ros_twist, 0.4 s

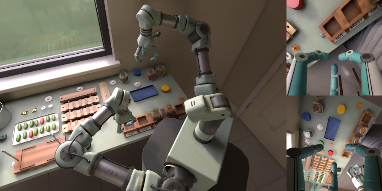R 451 -320 343, 0 0 -100, -65 76 0, 62, tips 0 -39 141, 34 19 141, -34 19 141. L 386 17 140, 0 0 -100, -73 -68 0, 25, tips 0 21 132, 18 -10 132, -18 -10 132. Base. Camera 73 360 929, 32 -56 -76, -86 -50 1

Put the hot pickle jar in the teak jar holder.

right_twist: {linear: {x: 0.008, y: -0.027, z: -0.031}, angular: {x: 0.00, y: 0.00, z: -0.03}}
right_gripper: {position: 0.063}
right_thumb: {thumb_x: 0.000, thumb_y: 0.000, thumb_z: 0.000}
right_index: {index_x: 0.000, index_y: 0.000, index_z: 0.000}
right_middle: {middle_x: 0.000, middle_y: 0.000, middle_z: 0.000}
left_twist: {linear: {x: 0.037, y: 0.014, z: 0.003}, angular: {x: 0.00, y: 0.00, z: 0.16}}
left_gripper: {position: 0.026}
left_thumb: {thumb_x: 0.000, thumb_y: 0.000, thumb_z: 0.000}
left_index: {index_x: 0.000, index_y: 0.000, index_z: 0.000}
left_middle: {middle_x: 0.000, middle_y: 0.000, middle_z: 0.000}
cmd_vel: {linear: {x: 0.000, y: 0.000}, angular: {z: 0.000}}
